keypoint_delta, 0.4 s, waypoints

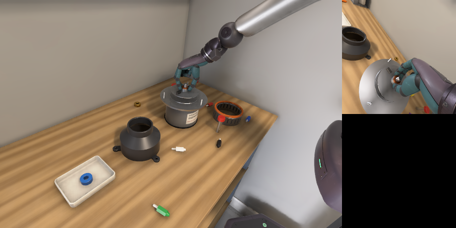R 83 331 647, -2 100 2, -96 -3 29, 20, tips 15 28 124, 24 64 126, 7 61 125, -10 41 65, -21 39 59. Base. Camera 483, 5 58 81, 100 -8 0

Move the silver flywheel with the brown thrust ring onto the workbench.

R500489500483500504516501494t503526491i497483494m499490496r500500496l501500496 B500500500
